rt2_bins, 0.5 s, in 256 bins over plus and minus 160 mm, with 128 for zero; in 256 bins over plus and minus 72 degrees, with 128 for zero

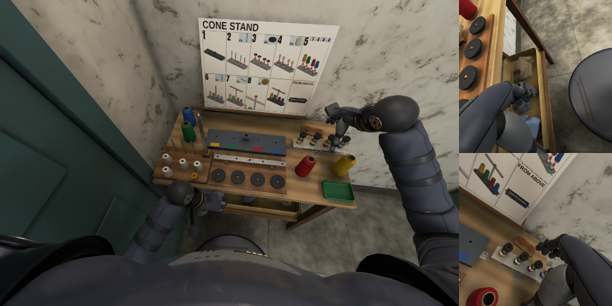R 490 -309 208, 0 0 -100, 99 -17 0, 96, tips 15 -12 123, 21 106 124, 4 106 125, -13 107 122, -28 104 102. L 267 97 -22, -13 25 -96, -34 90 28, 96, tips 15 12 123, 21 -106 124, 4 -106 125, -13 -107 122, -28 -104 102. Base. Head 3 58. Camera 120 4 654, 53 3 -85, 6 -100 0

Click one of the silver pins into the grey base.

0 128 128 128 128 128 128 0 128 128 128 128 128 128 128 128 128 128 128 128 128 128 128 128 128 128 128 128 128 0 128 128 128 128 128 128 128 128 128 128 128 128 128 128 128 127 128 145 128 128
